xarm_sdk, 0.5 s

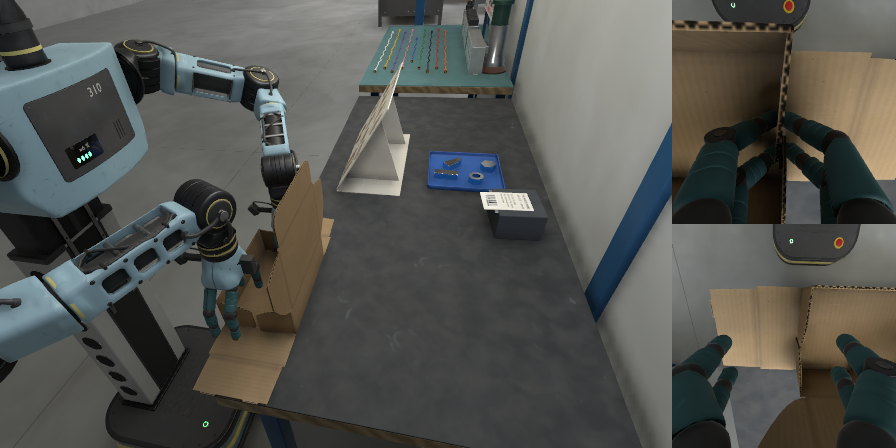R 418 -152 908, 0 0 -100, -4 100 0, 100, tips 19 -58 131, 19 58 131, -19 58 131, -19 -58 131. L 429 106 819, 0 0 -100, -1 100 0, 0, tips 18 3 130, 19 -11 131, -19 -6 130, -19 7 130. Base. Camera 719 -545 1435, -20 76 -62, 98 21 -6
right.set_servo_cartesian([418.0, -151.7, 907.8, 180.0, -0.2, -177.8])
right.set_gripper_position(758)
right.move_thumb(18.7, -57.6, 131.1)
right.move_index(18.6, 58.2, 131.4)
right.move_middle(-18.6, 57.9, 131.1)
right.move_ring(-18.6, -57.7, 131.4)
left.set_servo_cartesian([428.9, 106.0, 819.4, 180.0, 0.1, -179.4])
left.set_gripper_position(0)
left.move_thumb(17.9, 2.8, 130.3)
left.move_index(18.6, -10.7, 130.6)
left.move_middle(-18.6, -6.5, 130.0)
left.move_ring(-18.6, 7.2, 130.0)
base.move(0.0, 0.0, 0.0)

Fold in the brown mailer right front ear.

right.set_servo_cartesian([418.1, -151.8, 907.1, 179.9, -0.2, -177.8])
right.set_gripper_position(761)
right.move_thumb(18.7, -57.8, 131.0)
right.move_index(18.6, 58.1, 131.5)
right.move_middle(-18.6, 58.0, 131.0)
right.move_ring(-18.6, -58.0, 131.3)
left.set_servo_cartesian([432.3, 106.6, 806.1, 180.0, 0.0, -179.6])
left.set_gripper_position(2)
left.move_thumb(18.5, -7.6, 125.1)
left.move_index(18.6, 7.8, 121.9)
left.move_middle(-18.6, 9.6, 121.8)
left.move_ring(-18.6, -9.2, 121.8)
base.move(0.2, 0.1, 0.0)
